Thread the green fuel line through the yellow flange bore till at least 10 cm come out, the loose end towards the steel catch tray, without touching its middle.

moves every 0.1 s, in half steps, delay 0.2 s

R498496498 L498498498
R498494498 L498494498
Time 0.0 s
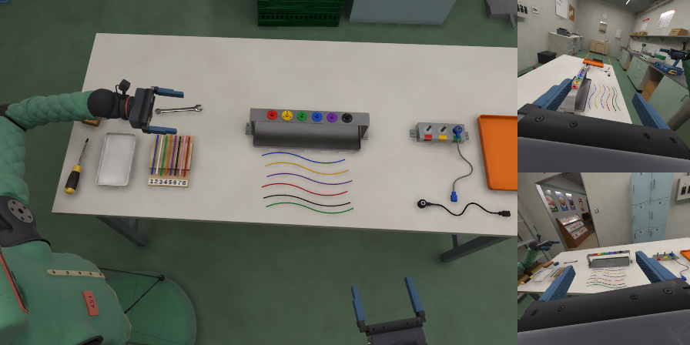C569 R566735278485507599599498515110e510822166 L441757398599507491491499400110e277814422

R498486500e503490506 L498488500e506492501
R496478501e501480506 L496478501e504480501
R496466499e501470506 L496468499e504470499
R496458499e501462506 L496458499e506464501
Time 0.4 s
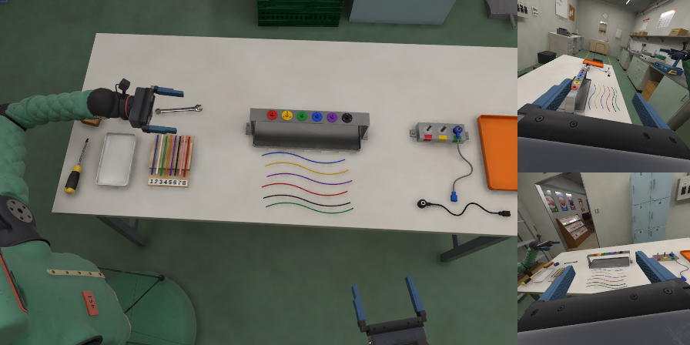C569 R566733278485507599599498515110e511821166 L441756398599507491491499400110e278813423

R498450498e505454505 L498450498e508458503
R498442498e507450507 L498442500e511454507
R498444500e507450507 L498446500e511454507
R498450500e505454505 L498452500e506458503
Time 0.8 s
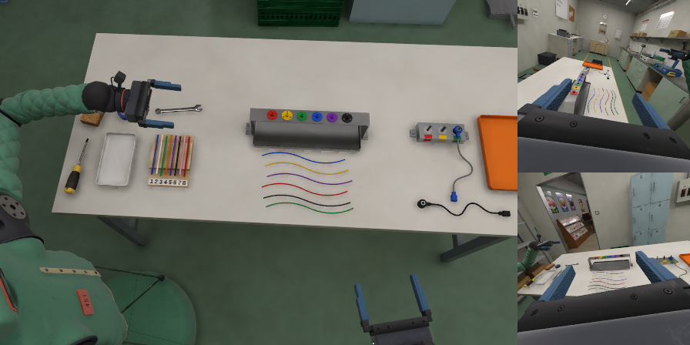C569 R565724278485507599599498515110e510813166 L441747398599507491491499400110e278805423

R498458498e501460506 L496458499e506462501
R498456498e503460506 L496456499e506460501
R496456501e503460506 L496456499e506460501
R496456501e503460508 L498458500e506462501
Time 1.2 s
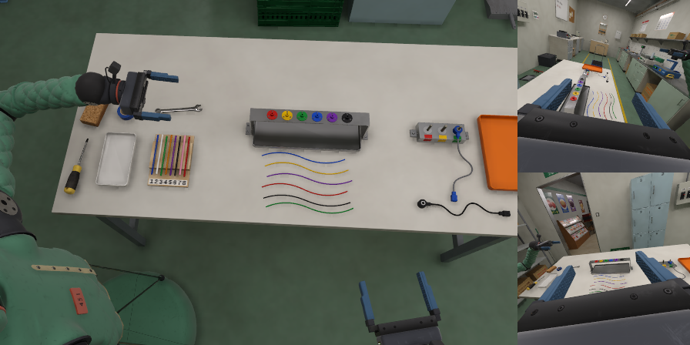C569 R566714278485507599599498515110e511803166 L441737398599507491491499400110e278795423

R498454498e503458508 L498456500e508462503
R498454498e503458506 L498456500e506460501
R498456498e503458506 L496456499e506460501
R496456499e503460508 L496454499e506462503
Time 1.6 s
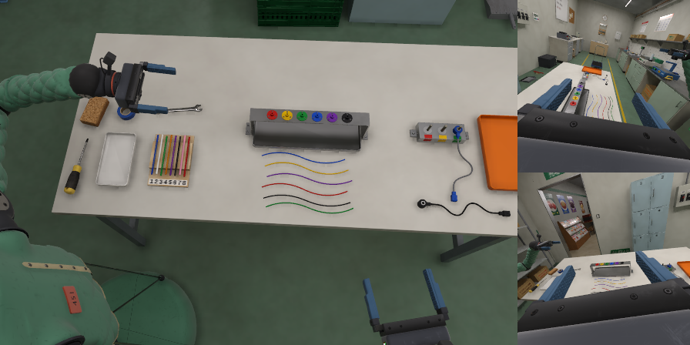C569 R566704278485507599599498515110e511794166 L441727398599507491491499400110e278786423

R496456499e503460508 L496456499e508462503
R498456500e503460508 L498458500e508462501
R498456500e503458506 L498458500e506462501
R498456498e503458506 L496456499e506460501
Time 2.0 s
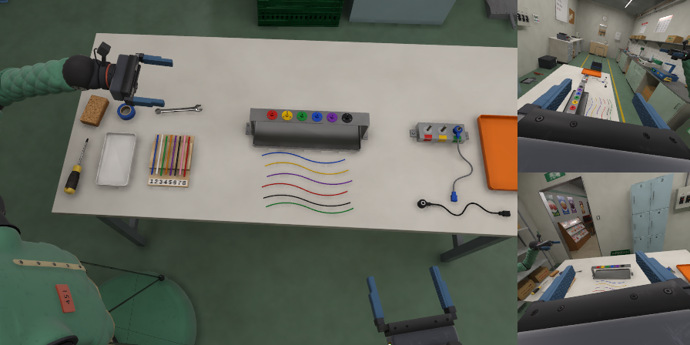C569 R565696278485507599599498515110e511785166 L441719398599507491491499400110e278777423

R496456499e503460506 L496456499e506460501
R496452499e503456508 L498454498e508458503
R498454498e503458508 L498456500e508460503
R498456498e503460508 L496456501e508462501
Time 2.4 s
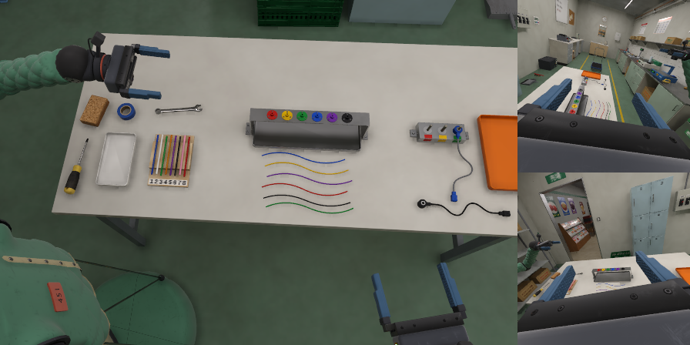C569 R566687278485507599599498515110e511776166 L441709398599507491491499400110e278768423

R498460500e501462506 L496460501e504462499
R496470501e497468506 L496470499e501466496
R496480499e499480506 L496482499e504480498
hold
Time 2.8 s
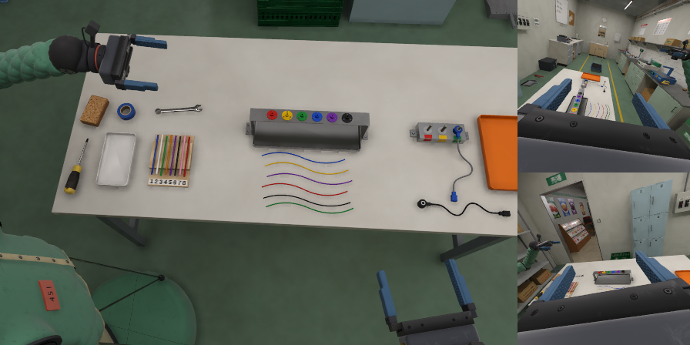C569 R566679278485507599599498515110e511767166 L441701398599507491491499400110e278759423

hold
hold
hold
hold
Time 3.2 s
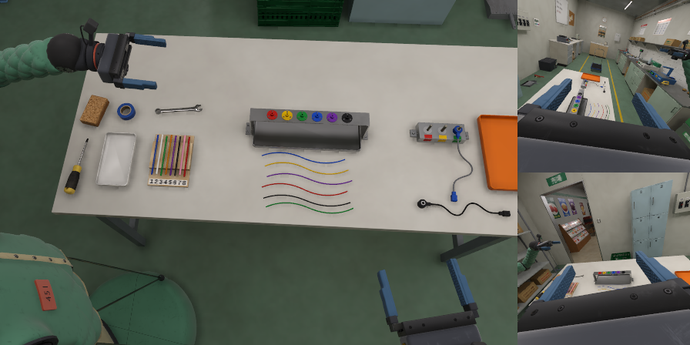C569 R566677278485507599599498515110e510765166 L441700398599507491491499400110e277756422

hold
L498496498
L504498498498502498500
L509502495496506497500
L517504492493510495500
L523506491493512493500e533522504
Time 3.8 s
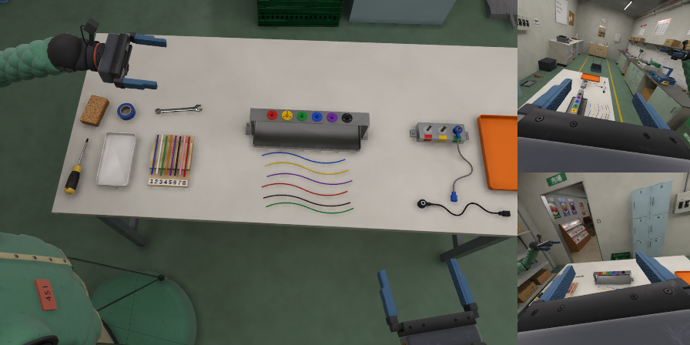C569 R565677278485507599599498515110e510765166 L441700398599507490490499400110e278757422

L529508488491512493500
L534508485487514490500
L540504485484516488500
L548506484484518486500e559530505
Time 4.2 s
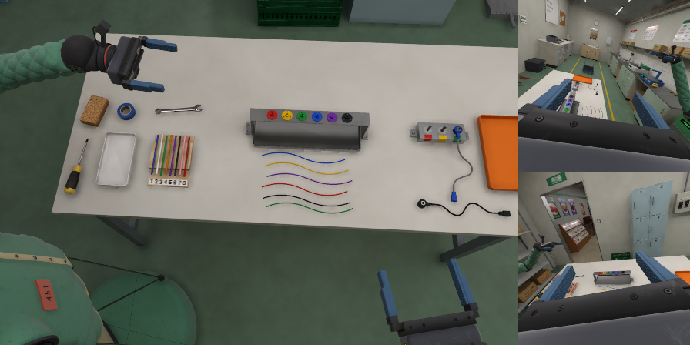C569 R566677278485507599599498515110e510765166 L447702396598502482482493402110e283761423

L555506485482516484500e563528504
L562508484480514482500e573534503
L570510483478512483500e583538499
L577512484476510483500e589534499
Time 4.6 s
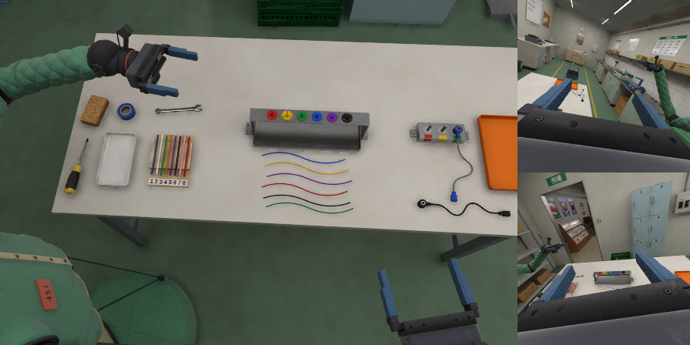C569 R566677278485507599599498515110e510765166 L458704393595489471469484406110e294767423

L587516485474506483500e596532498
L595522486474502487500e602530497
L605530483473500491500e610526496
L612538478475496495500e614522493
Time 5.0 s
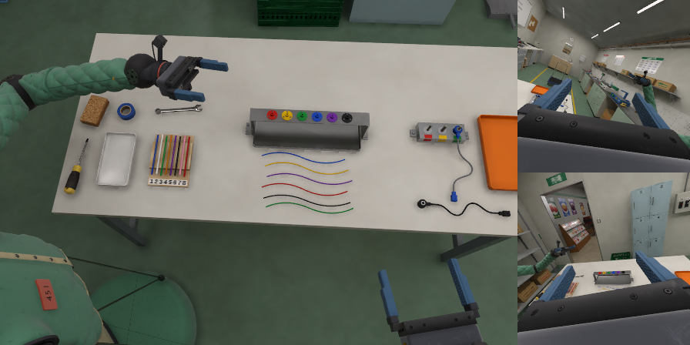C569 R566677278485507599599498515110e510765165 L475707389590472467460472413110e311773423

L619552473476492501500e618514493
L625564468479490509500e618506493
L624574462484488514500e618498491
L623588452489486522500e618488491
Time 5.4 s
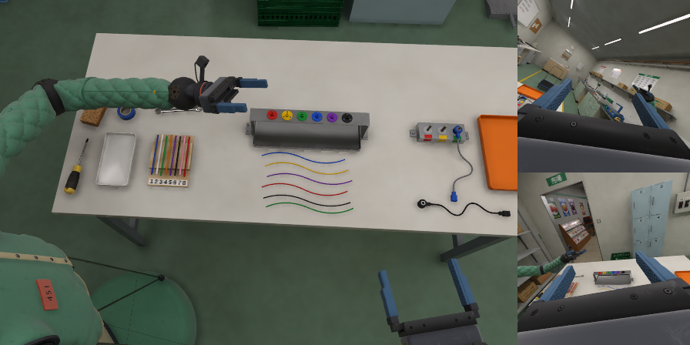C569 R566677278485507599599498515110e510765165 L500716384590463476460457419110e334777422

L620600444493486527500e618480491
L615610437500486532500e618474489
L604616434507488537500e615468487
L592622432511490541500e611460486
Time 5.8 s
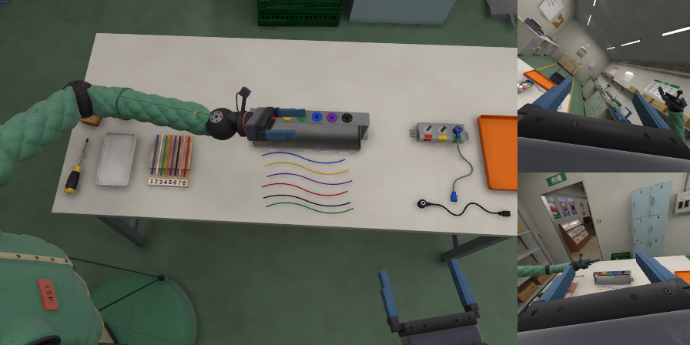C569 R566677277485507599599498515110e510765165 L528736374596474487475445420110e357776420

L578626433516492542500e607456484
L564626435520492544500e605452483
L549624441524494543500e598452481
L536616449526498543500e592450480
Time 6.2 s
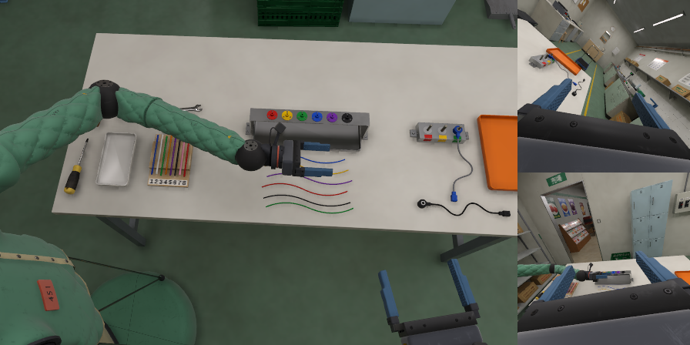C569 R566677277485507599599498515110e510765165 L549762360600502494496448415110e379769417

L523606461526500543500e584450479
L514596470525500541500e580452476
L507588477525500537500
L500576484524502533500
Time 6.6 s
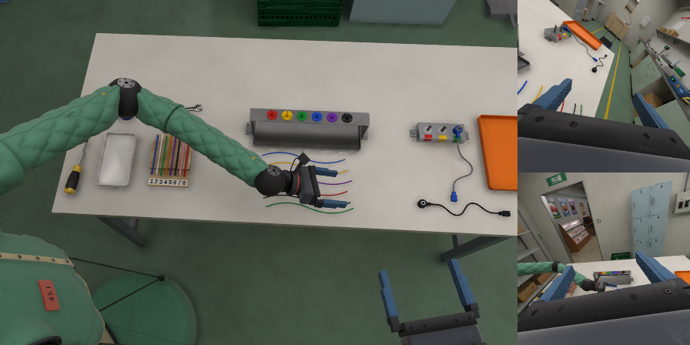C569 R566677277485507599599498515110e510765165 L558788349594533500512466407110e397761413

L497564490522502529500
L495550495519502526500
L492542497517502522500
L492528499512502517500
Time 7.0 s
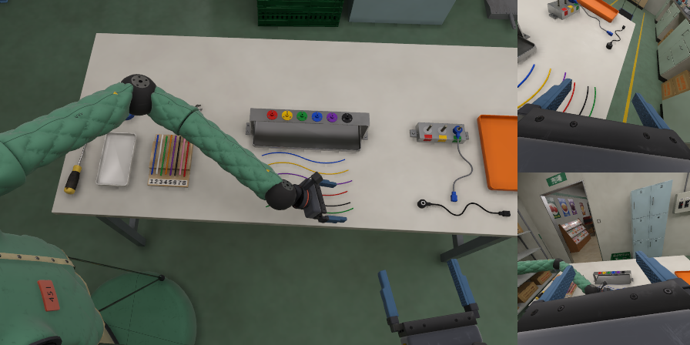C569 R566677277485507599599498515110e510765165 L559805345584554507517487402110e408752409

L492520501510500513500
L496510502505500507500
hold
hold
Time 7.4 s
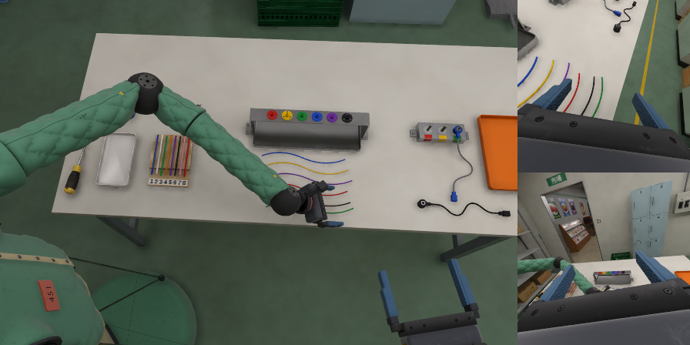C569 R566677278485507599599498515110e510765165 L558813345576563512517499401110e414747407

hold
L496496499
hold
L494494499
L494492499
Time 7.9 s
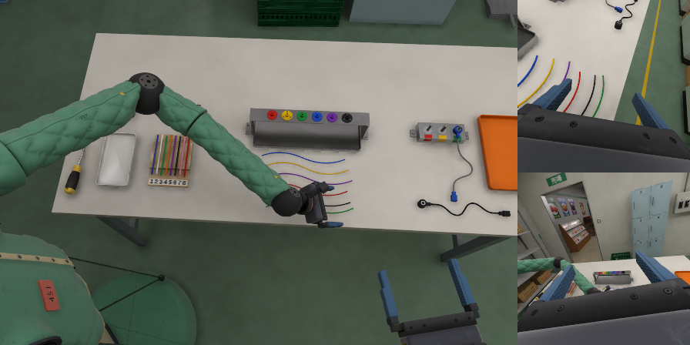C569 R566677277485507599599498515110e510765165 L558814345576564512517500401110e415746407

hold
hold
hold
L508510501502500500460
L518522500502502500460
